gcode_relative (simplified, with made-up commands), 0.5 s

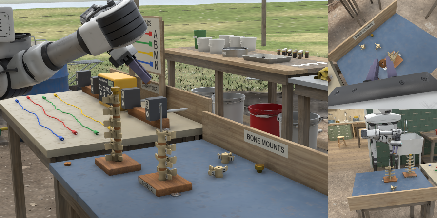R 634 -16 316, 51 -38 -77, -60 -80 0, 20. Base. Camera -126 -1349 546, 51 83 -21, 85 -53 -3

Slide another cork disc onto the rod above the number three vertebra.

G91 G1 X6.7 Y-55.9 Z-35.1 A-0.1 B-0.2 C-8.5 S0.0
